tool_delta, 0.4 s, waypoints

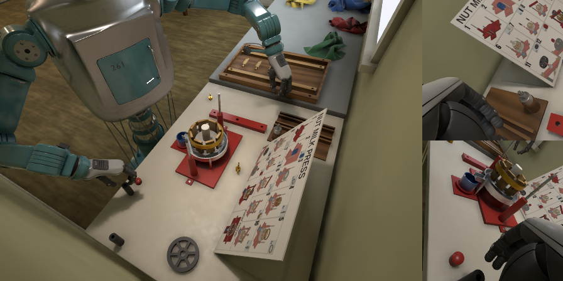R -326 616 343, 0 100 0, 95 0 30, 35, tips 15 22 124, 21 72 125, 4 72 125. L 212 548 664, 0 100 0, -54 0 84, 12, tips 15 -34 125, 21 -60 125, 4 -61 126. Base. Camera 1482, -5 78 63, 100 6 0

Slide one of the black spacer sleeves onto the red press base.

R501501535t500501500i500500500m500500500 L500500500500500500501t500500500i500500500m500500500 B500500500
